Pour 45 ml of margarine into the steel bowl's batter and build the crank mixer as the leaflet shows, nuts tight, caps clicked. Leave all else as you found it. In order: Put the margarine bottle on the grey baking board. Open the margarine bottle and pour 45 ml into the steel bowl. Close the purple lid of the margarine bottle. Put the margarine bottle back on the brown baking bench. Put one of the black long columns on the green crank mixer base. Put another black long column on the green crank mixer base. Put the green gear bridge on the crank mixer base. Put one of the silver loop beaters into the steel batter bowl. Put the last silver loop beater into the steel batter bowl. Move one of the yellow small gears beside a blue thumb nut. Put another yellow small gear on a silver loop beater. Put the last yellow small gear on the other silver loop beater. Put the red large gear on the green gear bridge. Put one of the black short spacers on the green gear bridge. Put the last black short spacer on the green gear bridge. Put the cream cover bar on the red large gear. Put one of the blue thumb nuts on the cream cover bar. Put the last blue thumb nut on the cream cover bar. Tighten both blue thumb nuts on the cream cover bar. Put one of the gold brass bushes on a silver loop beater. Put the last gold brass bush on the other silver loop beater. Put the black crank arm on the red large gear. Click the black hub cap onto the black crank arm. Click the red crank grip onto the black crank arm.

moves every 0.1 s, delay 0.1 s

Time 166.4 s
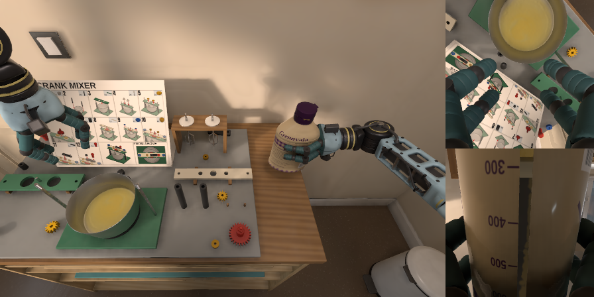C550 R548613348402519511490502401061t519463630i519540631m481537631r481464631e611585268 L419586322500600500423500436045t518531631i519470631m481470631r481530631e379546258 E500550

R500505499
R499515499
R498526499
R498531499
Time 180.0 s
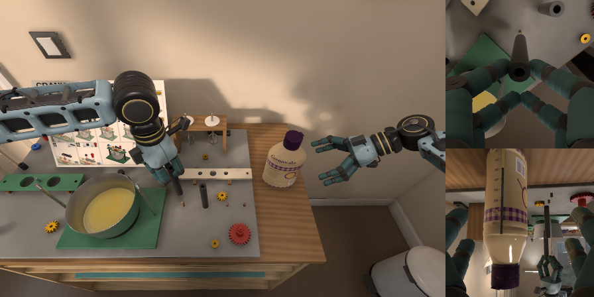C550 R575626340423563508491500400100t518442631i519558631m481558631r481441631e620574261 L467600319500600500571500430014t518515630i519484631m481494627r481507628e397544285 E500550

L478447488t500486494i500523489m500512494r500489494
L466454483
L458461479
L456466478
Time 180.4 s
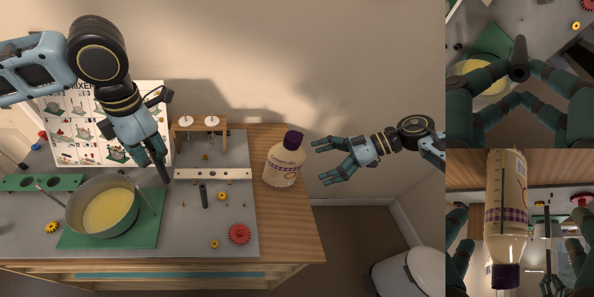C550 R574626340423563508491500400100t518442631i519558631m481558631r481441631e619574261 L459584315501600501571500429014t518514630i519485631m481495627r481506627e390540277 E500550

L462472481
L470479485
L483487491
L492494495
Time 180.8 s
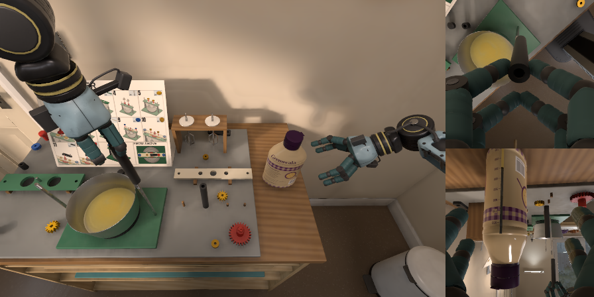C550 R575626340423563508491501400100t518442631i519558631m481558631r481441631e620575261 L446575309501600501571500429014t518514630i519485631m481495627r481506627e384540268 E500550

hold
hold
hold
hold
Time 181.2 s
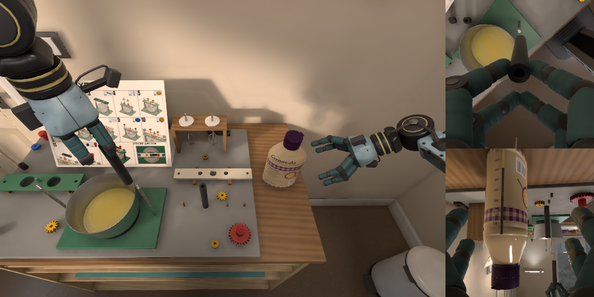C550 R575626340423563508491500400100t518442631i519558631m481558631r481441631e620575261 L445574308500600500571500429014t518514630i519485631m481495627r481506627e384540268 E500550

hold
L503508503501500501500
L507516506502500502500
L506518505
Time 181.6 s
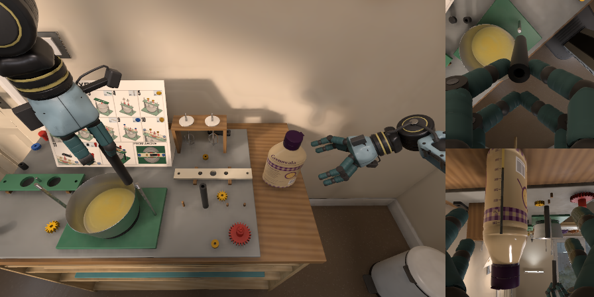C550 R575626340423563508491501400100t518442631i519558631m481558631r481441631e620575261 L446577309499600501571501429014t518514630i519485631m481495627r481506627e384540269 E500550

L503514502
L501510499
L500508498t500491497i500516493m500505498r500495498
Lt500495499i500511496m500499500r500501500e500498499
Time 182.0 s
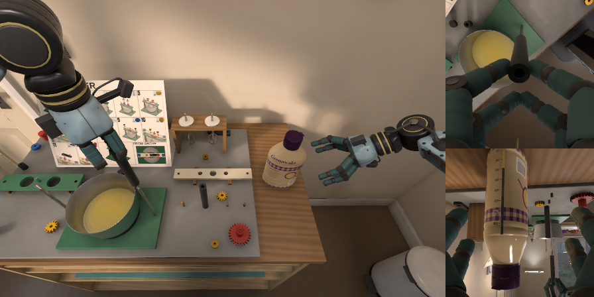C550 R574626340423563508491500400100t518442631i519558631m481558631r481441631e620574261 L447581310498600501571502429014t518514630i519485631m481495627r481506627e384542270 E500550

L499502499
hold
Li500510496m500501500r500499500
hold
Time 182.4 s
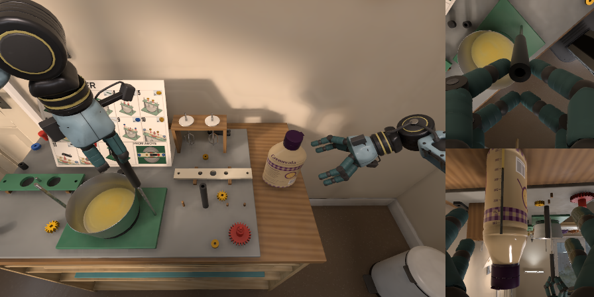C550 R575626340423563508491500400100t518442631i519558631m481558631r481441631e620574261 L447582310498600502571502429015t518516631i519485631m481493628r481508628e384541269 E500550

L499502499
L499512499
L500525499
L500535499
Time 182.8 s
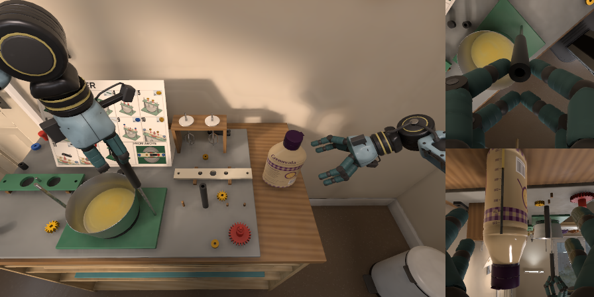C550 R575626340423563508491501400100t518442631i519558631m481558631r481441631e620574261 L447586310498600501571502429015t518516631i519484631m481494628r481508628e384542269 E500550

L499540498t500493497i500512496m500502499r500497499
L499541498t500491497i500514495m500504498r500495498
L499541498t500490496i500516493m500506497r500493497
L500541498t500489496i500519492m500508496r500492496
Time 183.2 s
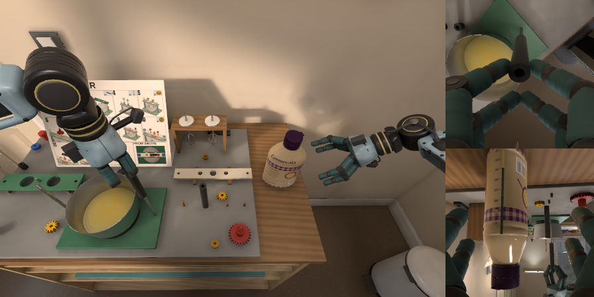C550 R575626340423563508491500400100t518442631i519558631m481558631r481441631e620574261 L447599310498600501571502429015t518515631i519484631m481494628r481507628e383547269 E500550

L500541499t500487495i500521491m500510495r500490495
L500541499t500486494i500522489m500512494r500489494e500511502
L499541499e500509502
L499537498
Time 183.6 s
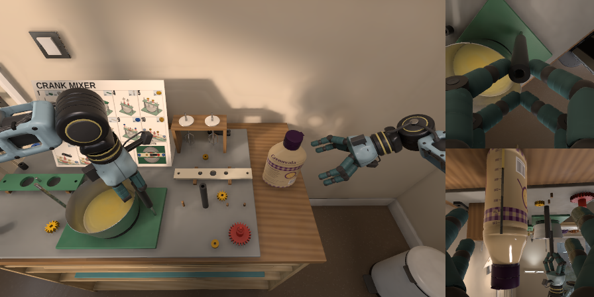C550 R575626340423563508491501400100t518442631i519558631m481558631r481441631e620574261 L448614310498600501571502429013t518514630i519485631m481495627r481506628e383551270 E500550

L499531498
L500520498
hold
hold
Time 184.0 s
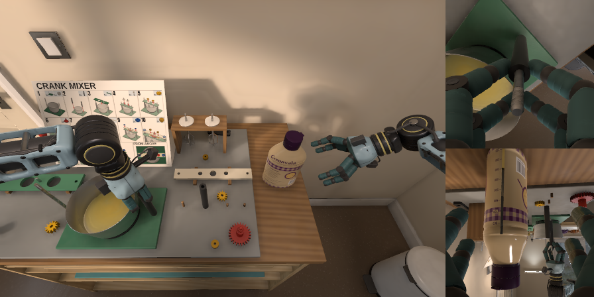C550 R575627340423563508491500400100t518442631i519558631m481558631r481441631e620575261 L447625310498600501571502429013t519514630i519485631m481495627r481506627e384554271 E500550

Lt500491497i500516494m500505498r500495498
Lt500495498i500510496m500499500r500501500
Lt500495499
hold
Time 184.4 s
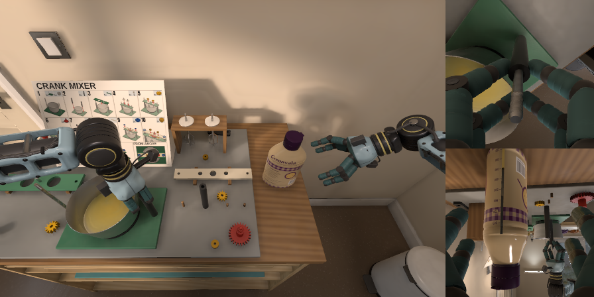C550 R575627340423563508491500400100t518442631i519558631m481558631r481441631e620575261 L447625310498600502571502429014t519515630i519484631m481493628r481508628e384554270 E500550

hold
hold
hold
hold
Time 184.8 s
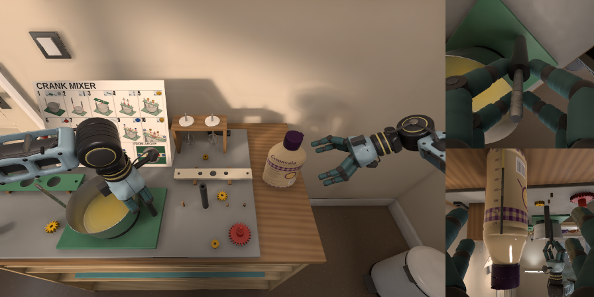C550 R575627340423563508491500400100t518442631i519558631m481558631r481441631e620575261 L447625310498600502571502429015t519515631i519484631m481493628r481508628e384554270 E500550

L500502499
L500504499
L499505499
L499505498
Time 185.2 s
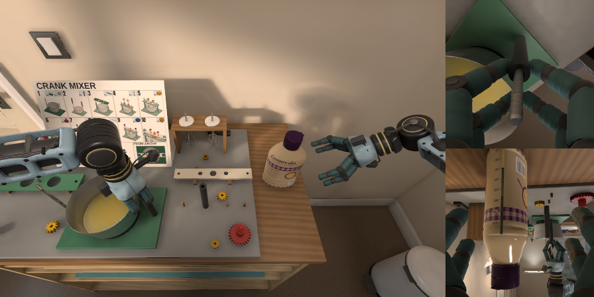C550 R575627340423563508491500400100t518442631i519558631m481558631r481441631e620575261 L448626310498600501571502429015t519515631i519484631m481493628r481508628e384555271 E500550

L499504498
L500503499
L500502499
hold
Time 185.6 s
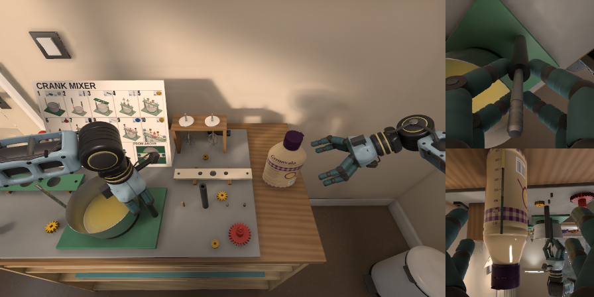C550 R575627340423563508491500400100t518442631i519558631m481558631r481441631e620575261 L447627310498600501571502429015t519515631i519484631m481493628r481508628e384555271 E500550

hold
hold
R501491491
R503482482
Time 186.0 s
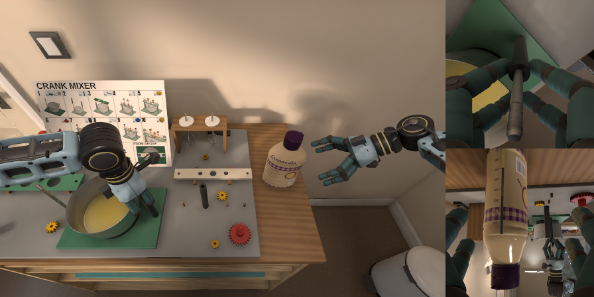C550 R575626340423563508491500400100t518442631i519558631m481558631r481441631e620574260 L448627310498600502571502429015t519515631i519484631m481493628r481508628e384555271 E500550

R506473472
R508467466
R509465464
R508466465
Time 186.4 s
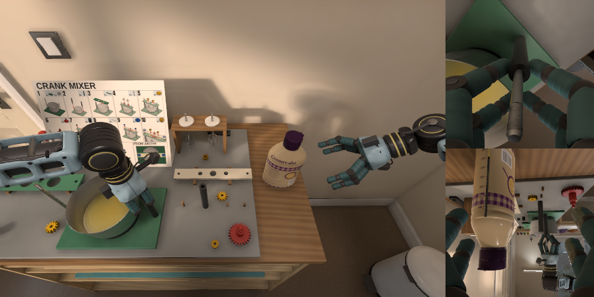C550 R577615329423563508490501401100t518442631i519558631m481558631r481441631e626565249 L448627310498600502571502429015t519515631i519484631m481493628r481508628e384555271 E500550

R506471470
R505477477
R503486486
R501493493
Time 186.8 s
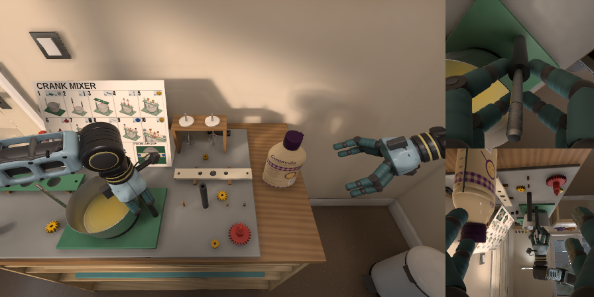C550 R579607321423563508490501401100t518442631i519558631m481558631r481441631e629556241 L447627310498600502571502429015t519515631i519484631m481493628r481508628e384555271 E500550

hold
hold
hold
R493492506503502504500t500513500i500488500m500488500r500512500
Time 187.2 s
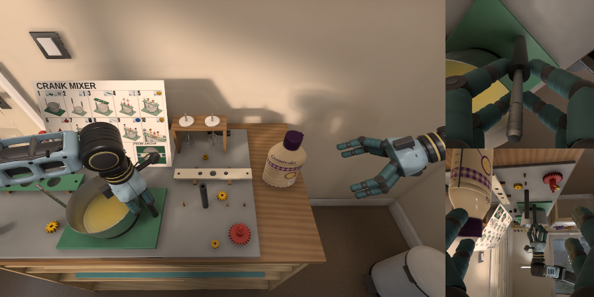C550 R579606320423563508490501400100t518442631i519558631m481558631r481441631e629556241 L448627310498600502571502429015t519515631i519484631m481493628r481508628e384555271 E500550

R486485515506505508500
R479477524509507511500t500513500i500488500m500488500r500511500
R475472528511509513500t500512500i500489500m500489500r500511500
R474469531512511515500t500512500i500488500m500488500r500511500
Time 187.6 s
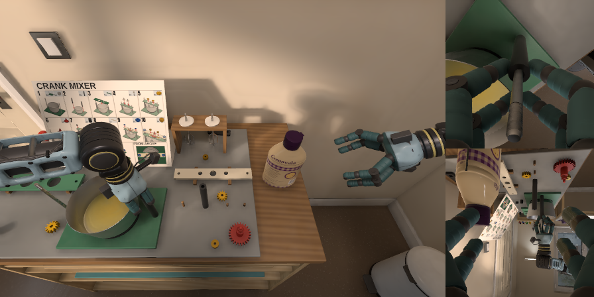C550 R574601327418555517484507401074t518456631i519547631m481546631r481453631e628557243 L447627310498600502571502429015t519515631i519484631m481493628r481508628e384555271 E500550

R475467532512512516500t500505500i500488500m500488500r500511500
R477466532511513516500t500505500i500495500m500495500r500504500
R480465532510514516500i500495500m500496500r500505500
R483464531509514516500m500496500
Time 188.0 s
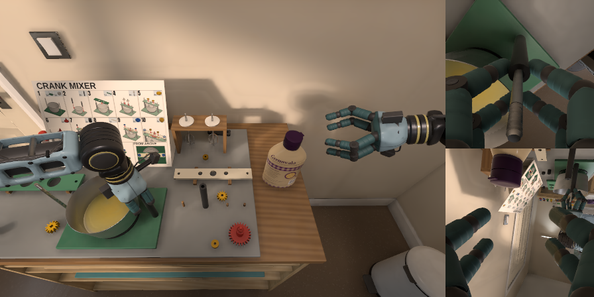C550 R565587341413532537466516407053t518466631i519536631m481535631r481463631e628560245 L448627310498600502571502429015t519515631i519484631m481493628r481508628e384555271 E500550

R485465529507514516500t500509499i500485498m500485498r500515498
R488470525506512513500t500504500i500494499m500494499r500506499
R491477519504510510500t500498500i500502500m500502500r500499500 L499500499500501499500
R495486511503506507500
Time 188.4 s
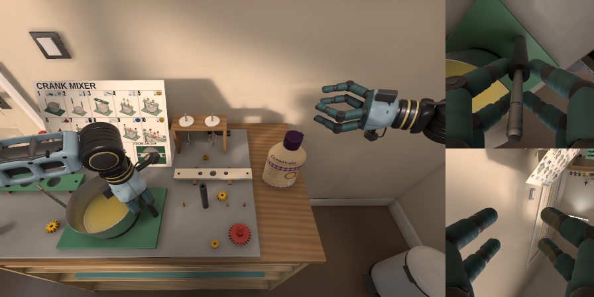C550 R561577350415517551452516414039t518472631i519527630m481527630r481472630e627563248 L448627310498600502571502429015t519515631i519484631m481493628r481508628e384555271 E500550

hold
hold
hold
Rm500501500
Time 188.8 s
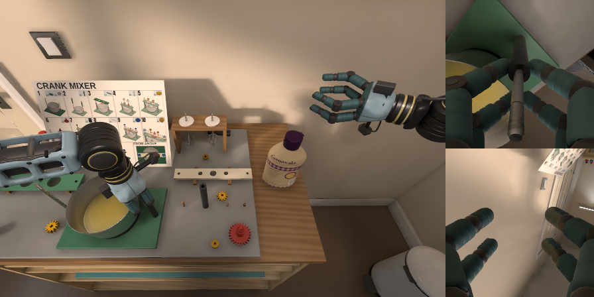C550 R560575352417512554448515416050t518467631i519533631m481532631r481467631e627563248 L447627310499600501570502429014t519515631i519484631m481493628r481508628e384555271 E500550

R499499499
R498496500500501501500
R496487505502504504500
R494474512503507509500e499500505
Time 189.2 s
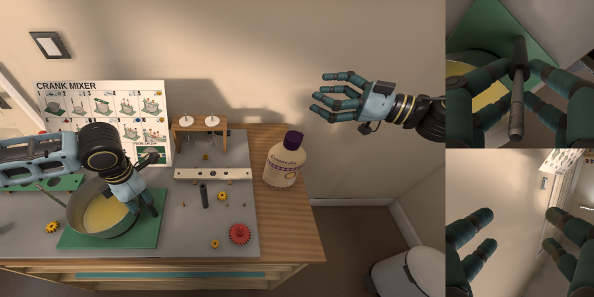C550 R560574352417511555447515417050t518467631i519533631m481533631r481467631e627563249 L447627310499600501570502429014t519515631i519484631m481493628r481508628e384555271 E500550

R492462519504511515500e498500509
R492453525503516519500e496501514
R492449528500519522500e495502516
R491451529494521523500e494501519
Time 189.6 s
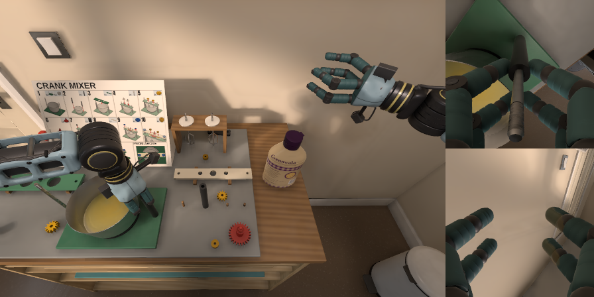C550 R557557362428492569431505428050t518467631i519533631m481533631r481467631e626563253 L447627310499600501570502429014t519515631i519484631m481493628r481508628e384555271 E500550

R489461527487522521500e492499523
R482476520478520518500e491496525
R471495509469515511500e490495526
R457516492461508503500e489491527
